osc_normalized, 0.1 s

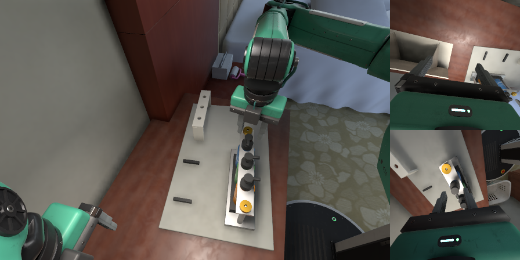R 441 -112 1004, 0 0 -100, -98 22 0, 42. L 662 252 1062, 0 0 -100, 0 -100 0, 110. Camera 472 227 1414, 22 -59 -78, -96 -26 -7

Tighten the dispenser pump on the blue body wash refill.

[0.000, 0.000, 0.000, 0.000, 0.001, 0.325, 0.23, 0.000, 0.000, 0.000, 0.000, 0.000, 0.000, -1.00]
